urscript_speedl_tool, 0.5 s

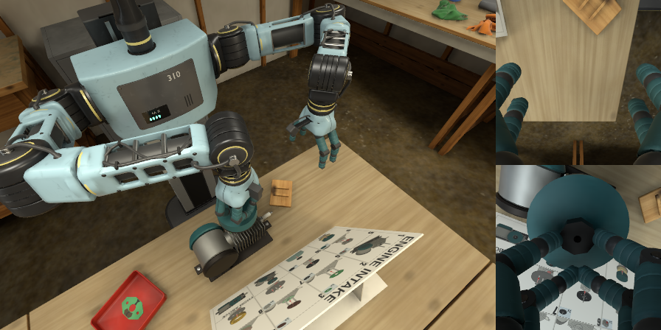R -48 493 258, 0 100 1, 56 -1 83, 23, tips 18 -20 130, 19 19 131, -19 5 125, -19 -5 126. L 137 508 440, 0 100 0, -54 0 84, 100, tips 19 58 131, 19 -58 131, -19 -58 131, -19 58 131. Base. Camera 723, -5 79 61, 100 7 0

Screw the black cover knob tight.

speedl(in_tool([0.019, -0.032, 0.000, 0.01, 0.00, 2.11]), a=5) # right
rq_move(236) # right
set_thumb([0.001, -0.007, 0.006]) # right
set_index([0.000, 0.007, 0.008]) # right
set_middle([0.000, 0.006, 0.007]) # right
set_ring([0.000, -0.006, 0.005]) # right
speedl(in_tool([0.000, 0.000, 0.000, 0.00, 0.00, 0.00]), a=5) # left
rq_move(27) # left
set_thumb([0.000, 0.000, 0.000]) # left
set_index([0.000, 0.000, 0.000]) # left
set_middle([0.000, 0.000, 0.000]) # left
set_ring([0.000, 0.000, 0.000]) # left
set_base([0.000, 0.000, 0.000])
